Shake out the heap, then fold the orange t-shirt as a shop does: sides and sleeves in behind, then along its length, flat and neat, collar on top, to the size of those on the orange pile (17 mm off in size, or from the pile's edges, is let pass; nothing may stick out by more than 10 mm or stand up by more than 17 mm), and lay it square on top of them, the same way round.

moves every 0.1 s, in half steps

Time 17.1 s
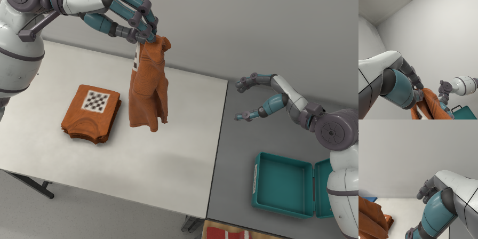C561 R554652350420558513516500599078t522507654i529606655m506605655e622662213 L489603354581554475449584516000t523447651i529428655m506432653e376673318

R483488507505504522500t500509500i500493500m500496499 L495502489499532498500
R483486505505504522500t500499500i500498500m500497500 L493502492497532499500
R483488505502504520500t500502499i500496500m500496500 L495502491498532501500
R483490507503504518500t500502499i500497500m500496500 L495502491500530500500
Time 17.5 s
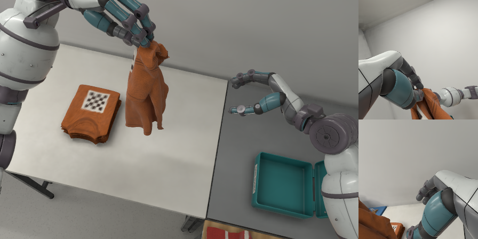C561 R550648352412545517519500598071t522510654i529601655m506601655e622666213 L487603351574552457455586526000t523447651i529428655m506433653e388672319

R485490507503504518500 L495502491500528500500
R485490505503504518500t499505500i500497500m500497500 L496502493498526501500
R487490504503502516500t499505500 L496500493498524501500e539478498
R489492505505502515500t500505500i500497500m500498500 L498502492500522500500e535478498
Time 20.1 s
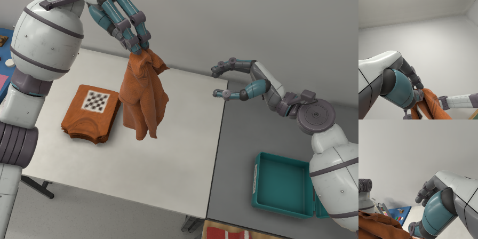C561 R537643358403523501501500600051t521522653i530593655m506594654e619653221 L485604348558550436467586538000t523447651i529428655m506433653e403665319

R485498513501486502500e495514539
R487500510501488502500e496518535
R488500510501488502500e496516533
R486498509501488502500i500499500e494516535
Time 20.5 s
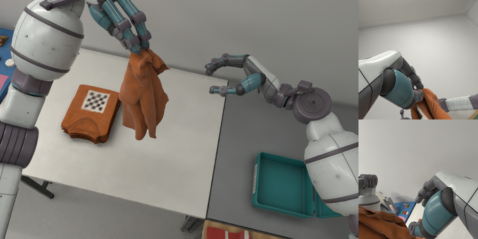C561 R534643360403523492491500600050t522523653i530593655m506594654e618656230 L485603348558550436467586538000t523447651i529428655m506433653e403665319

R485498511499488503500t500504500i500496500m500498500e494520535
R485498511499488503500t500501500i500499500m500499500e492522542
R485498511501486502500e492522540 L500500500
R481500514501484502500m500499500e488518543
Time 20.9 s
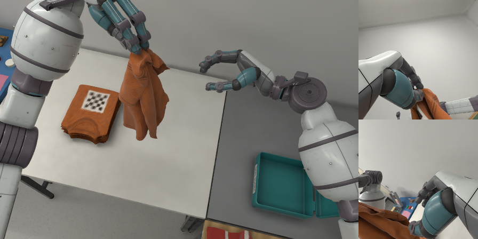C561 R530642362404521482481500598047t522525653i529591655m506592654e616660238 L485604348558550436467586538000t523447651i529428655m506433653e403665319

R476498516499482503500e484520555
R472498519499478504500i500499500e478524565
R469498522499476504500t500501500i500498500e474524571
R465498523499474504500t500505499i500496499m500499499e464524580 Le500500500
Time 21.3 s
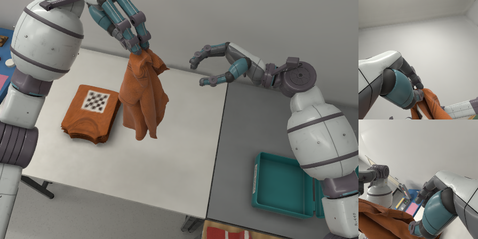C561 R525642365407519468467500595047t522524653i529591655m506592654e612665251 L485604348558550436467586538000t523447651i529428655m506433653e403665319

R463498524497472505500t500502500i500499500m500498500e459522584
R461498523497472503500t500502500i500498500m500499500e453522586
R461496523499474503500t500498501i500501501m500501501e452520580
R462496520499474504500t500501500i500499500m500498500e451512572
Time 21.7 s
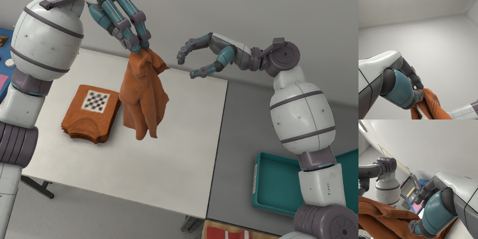C561 R518641369415517450449500586043t522527653i529589655m506590654e602670269 L485603348558550436467586538000t523447651i529428655m506433653e403664319

R464500520499476503500t500503500i500498500m500499500e450510568
R464498520499478503500t500501500i500498500m499500500e450508562
R465498517499480503500m499500500e452506555
R469498514498484501500t499500500e457504549
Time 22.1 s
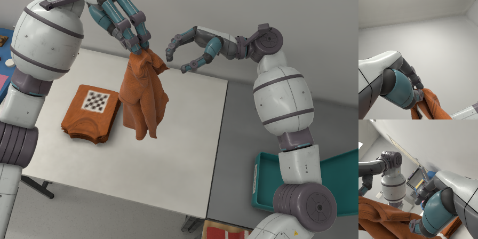C561 R510641373426515435434500575041t522528653i529587655m505590654e592671283 L485604348558550436467586538000t523447651i529428655m506433653e403665319

R470498511498488501500t500501500i500499500
R473498508500490500500i501500500m500498500
R474498504500492500500
R475500499500494500500m501500500
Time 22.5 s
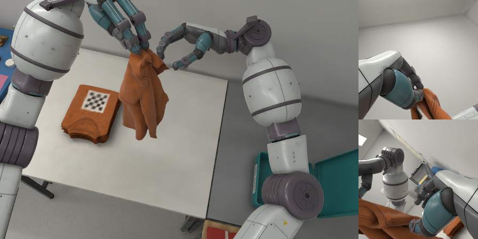C561 R504640374430514430429500570039t521529653i530587655m505588654e585671289 L485604348558550436467586538000t523447651i529428655m506433653e403665319

R475502493500496500500m500499500
R473504487500496500500m500499500
R473504481500496500500
R472504477500496500500i499499500e505516494
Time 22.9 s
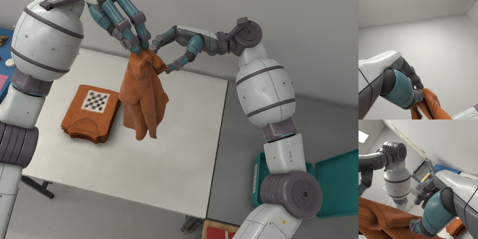C561 R498641371433514427427500568038t521529653i530587655m506587654e584672290 L485604348558550436467586538000t523447651i529428655m506433653e403665319

R473504475t500501500m500499500e508516493
R475506472500498500500
R477506474500498500500
R480504475501498502500
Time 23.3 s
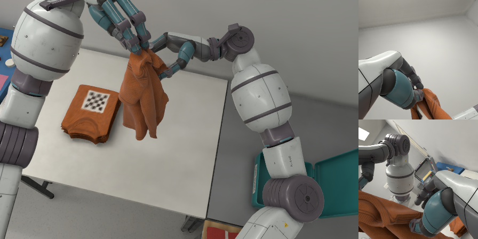C561 R493642366434514426426500567037t522529653i529586655m506586654e586674288 L485604348558550436467586538000t523447651i529428655m506433653e403665319

R481502479
R485502484498498501500
R491502490
hold
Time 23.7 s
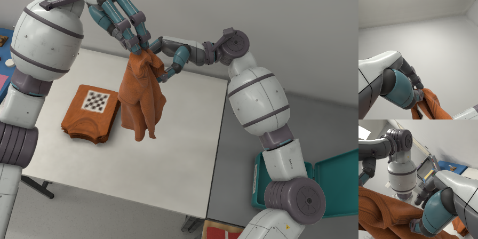C561 R490643362435514425425500566037t522529653i529586655m506586654e588675287 L485604348558550436467586538000t523447651i529428655m506433653e403665319

hold
hold
hold
hold
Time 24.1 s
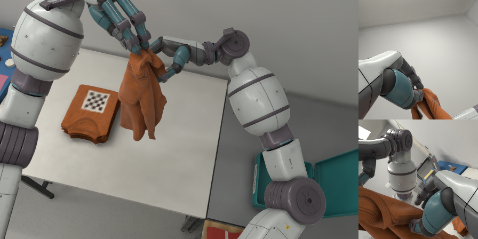C561 R490643362435514425425500566037t522529653i529586655m506586654e588675287 L485604348558550436467586538000t523447651i529428655m506433653e403665319

hold
hold
hold
hold
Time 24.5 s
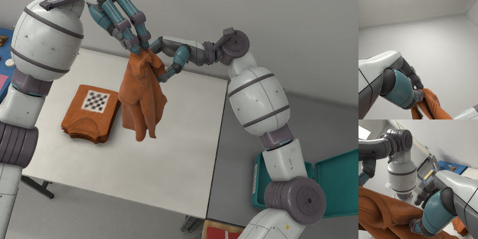C561 R490643362435514425425500566037t522529653i529586655m506586654e588675287 L485604348558550436467586538000t523447651i529428655m506433653e403665319

hold
hold
hold
hold
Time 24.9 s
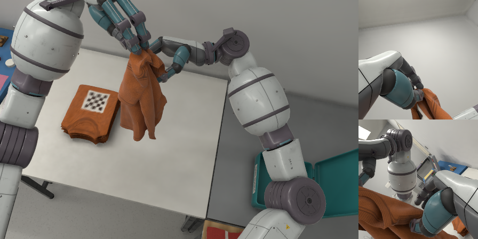C561 R490643362435514425425500566037t522529653i529586655m506586654e588675287 L485604348558550436467586538000t523447651i529428655m506433653e403665319

hold
hold
hold
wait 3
R499500498t500503500i500497500m500497500
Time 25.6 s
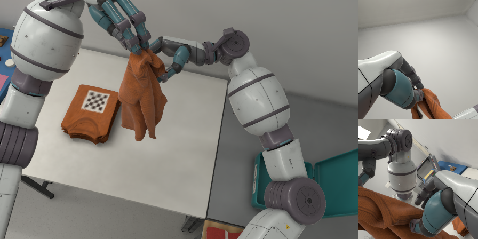C561 R490643362435514425425500566037t522529653i529586655m506586654e588675287 L485604348558550436467586538000t523447651i529428655m506433653e403665319

R499502496i500496499m500499500
R498502494t501511498i500491498m500497499
R498500494t500502500i500497500m500498500
R498500494t499503500i500497500m500496500
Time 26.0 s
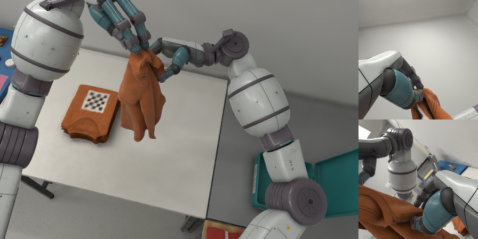C561 R490643361435514425425500566026t522536652i529580654m506584654e588675286 L485604348558550436467586538000t523447651i529428655m506433653e403665319

R498500494t499501501i500498501m500495501
R498502494i500496500
Rt500504500i500496500m500495500
R499500498t500505500m500495500
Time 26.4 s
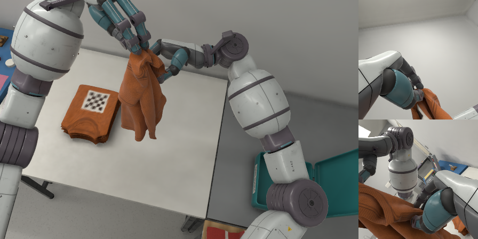C561 R489643360435514426425500566019t521538653i529576654m506578655e589675286 L485604348558550436467586538000t523447651i529428655m506433653e403665319

R499500498t501509498i500495499m500497499
Rt502518494i500488496m500494497
Rt502524491i500484494m501492496
Rt502518493
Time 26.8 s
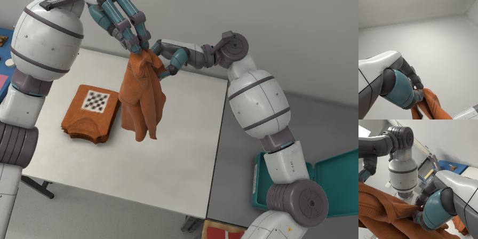C561 R489643360435514425425500566000t522550650i529569652m506571652e589675285 L485604348558550436467586538000t523447651i529428655m506433653e403665319

Ri500489496
Rm500498500
Rt502515495i499488496
Rm500497500
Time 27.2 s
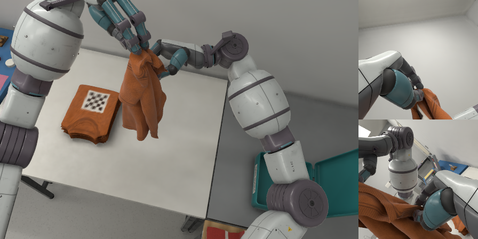C561 R489643360435514425425500566000t522552650i530569653m506568652e589675286 L485604348558550436467586538000t523447651i529428655m506433653e403665319

Rt502516494i499487495
Ri500485495m500496499
Rt502516494
hold
Rt502518493i499485494m500496499
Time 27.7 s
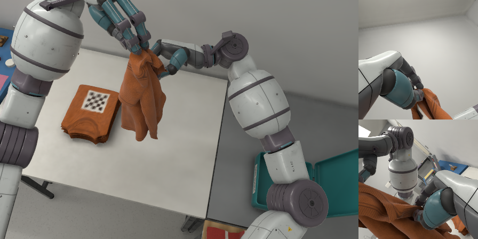C561 R489643360435514425425500566000t522552651i530569654m506567652e589675286 L485604348558550436467586538000t523447651i529428655m506433653e403665319

hold
Ri500484494
Ri500484494m500496498
hold
Rt503519493m500496498
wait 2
R509496495503504497500t503519492i500483493m501495498 L497502499500498500500
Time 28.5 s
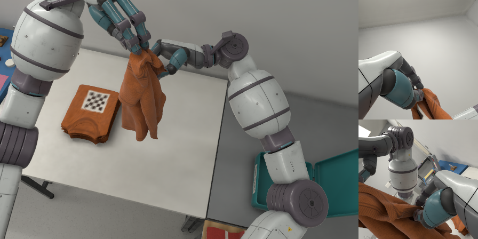C561 R489643360435514425425500566000t521552651i529569654m506566652e589675286 L485604348558550436467586538000t523447651i529428655m506433653e403665319

R519494492505508496500 L496504499
R526492488505512496500 L493504498500496500500
R529492487505514496500 L495504497501496502500
R533490485506514494500e532498461 L491508499501494502500
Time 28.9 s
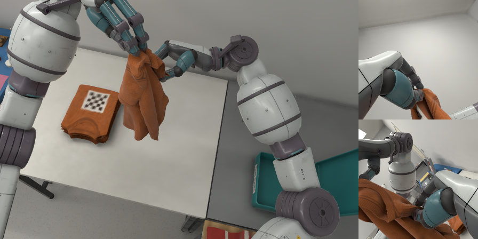C561 R494642358429518432430500572000t522552651i531568654m506566653e595673279 L484605348559551437465586537000t523447651i529428655m506433653e401667319

R535490485506516494500 L491508499500494500500
R537490484506518494500 L489508499500494500500
R538488482508518493500 L491508499501494502500
R538486482508518491500 L491508497503494501500
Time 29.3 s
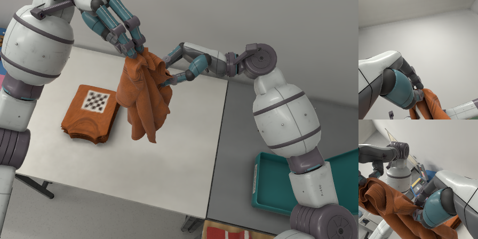C561 R502640355422525442440499580000t522552651i531568654m506566653e602672269 L482607347562552441462586536000t523447651i529428655m506433653e396670319

R538488482508518491500 L491508497502494499500
R538488482508518491500 L491510499500494500500
R536488482508520491500 L491510499501494502500
R534486481507520489500 L493510498503494501500
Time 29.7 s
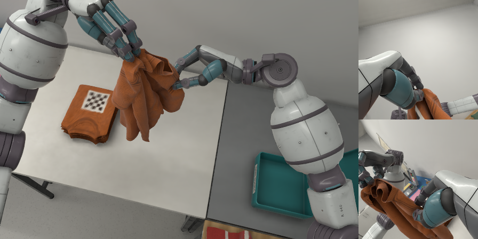C561 R509638352417533455452498588000t522552651i531568654m506566653e609669258 L480609347564553444460585535000t523447651i529428655m506433653e391674319

R532486482507518489500 L494508495503494501500
R528486483507518489500 L494508495501494502500e472508498
R524488482505516490500 L497508497501492502500
R520484483505516490500 L497510497503492501500
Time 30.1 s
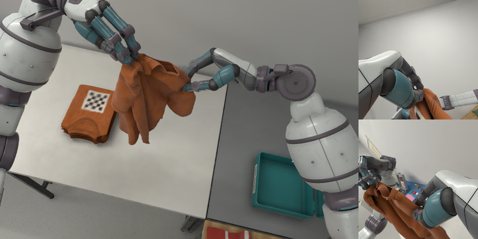C561 R515636349415541467463497593000t522552651i531568654m506566653e613667248 L480611346565554447458584534000t523447651i529428655m506433653e386676319

R517482482507518489500 L499510496503492501500
R517482480508518487500 L499510496501492502500
R518480478508518485500 L499510496501492504500
R516480476505518484500 L498512494503490503500
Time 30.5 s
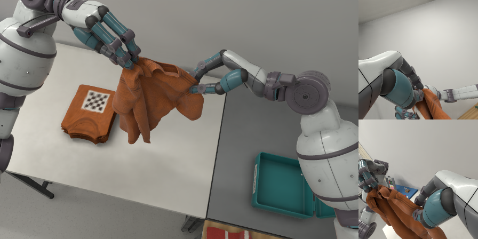C561 R520632345416551483476494597000t522552651i531568654m506566653e616665240 L480613346568556453454583532000t523447651i529428655m506433653e381678319

R513480475505518484500 L498512494503490503500
R511478476507518483500 L498512494503490503500
R511478476507518483500 L501512496503490503500
R511478476505518484500 L501512496501488504500
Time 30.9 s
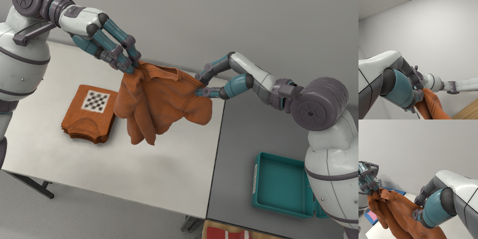C561 R522628340421561497489492599000t522552651i531568654m506566653e618663234 L480616345570559459449581530000t523447651i529428655m506433653e376681318

R509478476505516484500 L501512496502490506500
R507478477505516484500 L501512496504490505500i500518493
R508480479503514484500 L501510496503490503500
R507484481502512487500 L499508496501492502500
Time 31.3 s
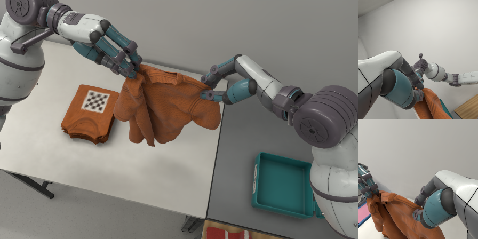C561 R525624336428569507499489599000t522552651i531568654m506566653e618661232 L480619344570562465444578528000t523447651i530428655m506432653e371682317

R505486484502512487500 L499508496501494502500
R506488486503510489500 L499508498501494504500
R505488488501508491500e497498505 L499506498501494504500e482494495
hold
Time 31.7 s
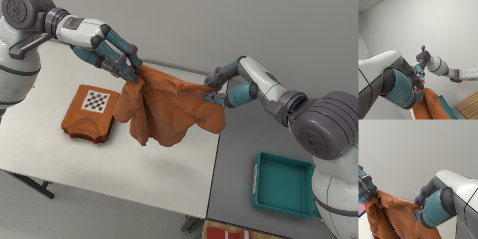C561 R526621333435574514507487599000t522552651i531568654m506566653e618659232 L480621343570564469441577526000t523447651i530428655m506432653e368682316

hold
hold
hold
hold
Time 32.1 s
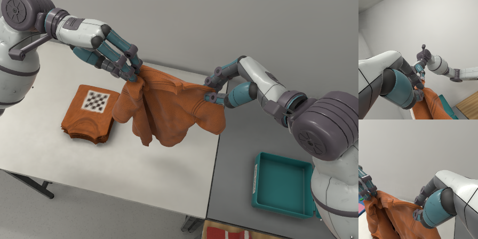C561 R526621333436575515508487599000t522552651i531568654m506566653e618659232 L480621343570564470441576525000t523447651i530428655m506432653e367682316

R501498497
hold
hold
hold
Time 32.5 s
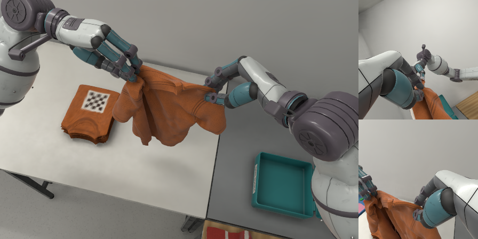C561 R526621332436575515508487599000t522552651i531568654m506566653e618659232 L480621343570564470441577525000t523447651i530428655m506432653e367682316

hold
hold
hold
hold
